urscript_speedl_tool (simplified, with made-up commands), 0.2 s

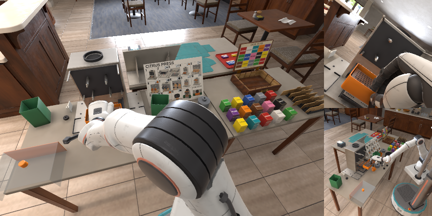R -309 634 501, -11 91 40, -24 -41 88, 0, tips 22 58 175, 34 77 178, 9 77 178, -14 61 79, -31 59 72. Base. Camera 827, 0 74 67, 100 0 0

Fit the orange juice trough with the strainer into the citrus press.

speedl(in_tool([-0.004, 0.106, 0.061, 0.00, 0.00, 0.00]), a=5)
rq_move(255)
set_thumb([0.000, 0.000, 0.000])
set_index([0.000, 0.000, 0.000])
set_middle([0.000, 0.000, 0.000])
set_ring([0.000, 0.000, 0.000])
set_little([0.000, 0.000, 0.000])
set_base([0.000, 0.000, 0.00])
